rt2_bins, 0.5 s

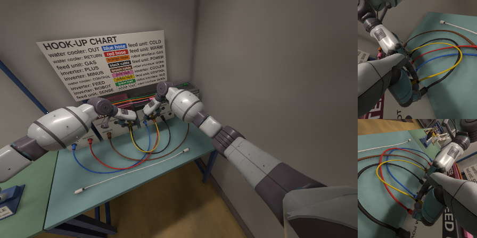R 804 23 119, 30 0 -95, -25 97 -8, 2, tips 25 42 133, 27 72 136, 9 56 78. L 763 173 119, 26 15 -95, -25 96 8, 1, tips 21 -43 133, 28 -73 136, 9 -56 78. Base. Camera 131 -17 737, 70 -15 -70, -21 -98 0

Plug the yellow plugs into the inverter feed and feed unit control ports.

0 133 130 126 128 128 128 255 127 120 133 126 136 133 128 128 127 134 129 128 128 128 128 254 126 137 134 126 120 134 128 128 127 128 128 128
